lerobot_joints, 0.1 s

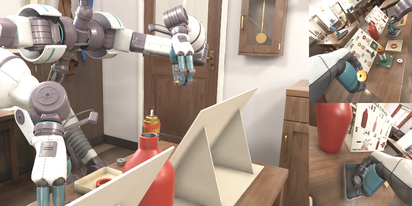R joints 130 80 -121 103 -134 63 -89, 681 -617 36, 0 0 -100, 65 -76 0, 53, tips 21 21 153, 34 95 154, 9 93 154. L joints 107 35 -65 119 64 -81 39, 659 -33 267, 0 0 -100, -77 64 0, 42, tips 20 -24 153, 29 -86 155, 6 -86 154. Torso joints 383. Base. Camera 1177 -997 408, -53 82 -20, 84 55 1
{"right_j1.pos": 130.3, "right_j2.pos": 79.5, "right_j3.pos": -121.2, "right_j4.pos": 103.2, "right_j5.pos": -133.8, "right_j6.pos": 62.6, "right_j7.pos": -89.4, "right_grip.pos": 45, "right_thumb_x.pos": 21.2, "right_thumb_y.pos": 20.7, "right_thumb_z.pos": 153.1, "right_index_x.pos": 33.7, "right_index_y.pos": 94.9, "right_index_z.pos": 154.5, "right_middle_x.pos": 9.4, "right_middle_y.pos": 93.4, "right_middle_z.pos": 154.5, "left_j1.pos": 107.1, "left_j2.pos": 35.3, "left_j3.pos": -65.2, "left_j4.pos": 119.2, "left_j5.pos": 64.1, "left_j6.pos": -81.4, "left_j7.pos": 39.0, "left_grip.pos": 35, "left_thumb_x.pos": 20.4, "left_thumb_y.pos": -23.8, "left_thumb_z.pos": 153.1, "left_index_x.pos": 29.1, "left_index_y.pos": -86.2, "left_index_z.pos": 154.7, "left_middle_x.pos": 6.4, "left_middle_y.pos": -86.2, "left_middle_z.pos": 154.3, "t1.pos": 383.3, "forward.pos": 0.0, "left.pos": 0.0, "turn_left.pos": 0.0}

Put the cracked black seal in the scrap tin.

{"right_j1.pos": 132.1, "right_j2.pos": 80.7, "right_j3.pos": -119.2, "right_j4.pos": 104.6, "right_j5.pos": -132.0, "right_j6.pos": 65.6, "right_j7.pos": -92.1, "right_grip.pos": 48, "right_thumb_x.pos": 21.3, "right_thumb_y.pos": 18.7, "right_thumb_z.pos": 153.1, "right_index_x.pos": 33.7, "right_index_y.pos": 96.3, "right_index_z.pos": 154.4, "right_middle_x.pos": 9.4, "right_middle_y.pos": 96.2, "right_middle_z.pos": 154.5, "left_j1.pos": 107.1, "left_j2.pos": 35.3, "left_j3.pos": -65.2, "left_j4.pos": 119.3, "left_j5.pos": 64.1, "left_j6.pos": -81.5, "left_j7.pos": 39.0, "left_grip.pos": 23, "left_thumb_x.pos": 22.0, "left_thumb_y.pos": -39.3, "left_thumb_z.pos": 150.2, "left_index_x.pos": 28.6, "left_index_y.pos": -76.1, "left_index_z.pos": 152.3, "left_middle_x.pos": 7.0, "left_middle_y.pos": -81.8, "left_middle_z.pos": 152.9, "t1.pos": 383.4, "forward.pos": 0.2, "left.pos": 0.1, "turn_left.pos": 0.0}
